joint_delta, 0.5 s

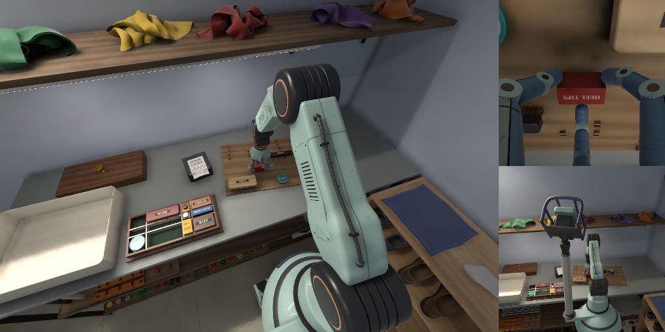R joints 3 48 95 1 33 -55, 536 -31 50, 1 0 -100, 63 78 1, 52, tips 0 -34 147, 30 17 147, -29 17 147. Torso joints 321. Base. Head -19 53. Camera 39 186 765, 57 -19 -80, -32 -95 0

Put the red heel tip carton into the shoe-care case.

R501500498500501499486t500508500i494497500m507496500 B500500500
